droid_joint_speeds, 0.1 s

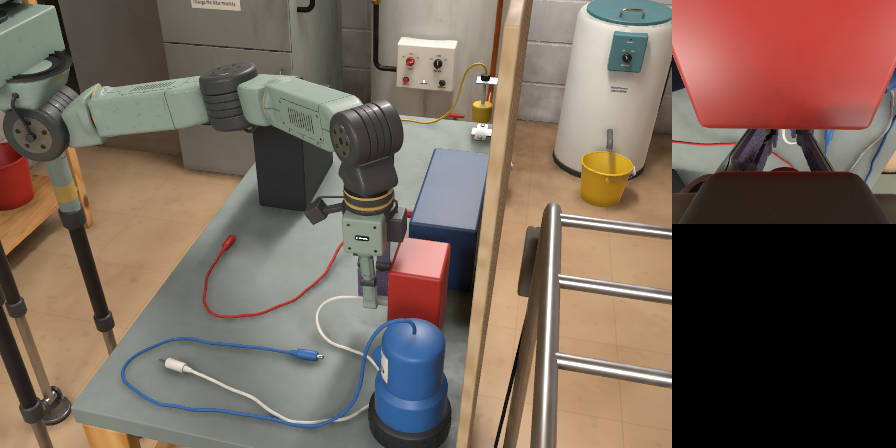R joints -9 101 83 53 87 101 135, 862 -202 62, 4 0 -100, 1 -100 0, 12. Torso joints 599. Base. Camera 1033 -943 694, -24 79 -56, 96 27 -2

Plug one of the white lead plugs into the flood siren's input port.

[0.00, -0.01, 0.00, 0.00, -0.01, 0.00, 0.00, 0.76, 0.000, 0.000, 0.000, 0.00]
